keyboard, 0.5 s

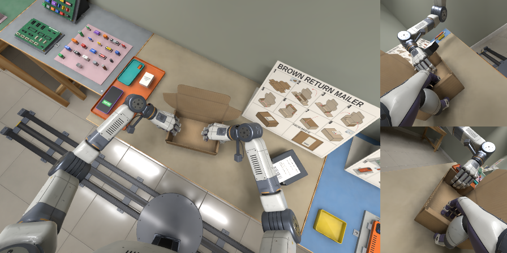R 126 828 199, -2 100 1, -97 -2 25, 50, tips 15 14 124, 21 77 126, 4 81 125, -12 81 121, -27 83 109. L -74 820 238, 18 98 -7, -91 20 36, 13, tips 15 -37 122, 21 -66 125, 4 -64 124, -13 -64 120, -28 -64 109. Base. Camera 1645, 2 95 31, 100 -2 0

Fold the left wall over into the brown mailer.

R> x1 thumb 1 -2 1 index -1 3 0 L> x13 thumb 1 -7 -4 index 0 4 -2 middle 0 3 -1 ring 0 3 0 little 0 2 0
